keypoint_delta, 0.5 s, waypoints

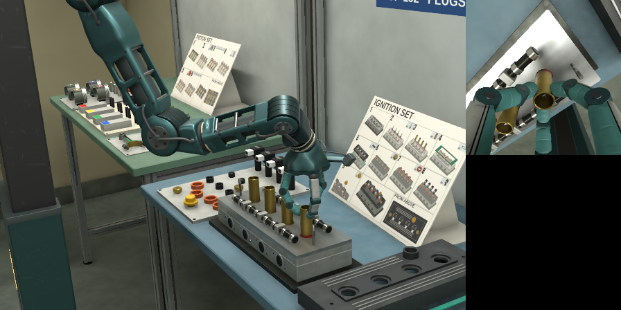R 128 587 1313, -1 100 0, -71 -1 -71, 20, tips 0 -17 152, 16 9 152, -17 10 152. Base. Camera 715, -2 33 95, 100 6 0

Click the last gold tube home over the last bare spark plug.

R500509500490500489511500510t500520489i475486483m526485483 B500500500
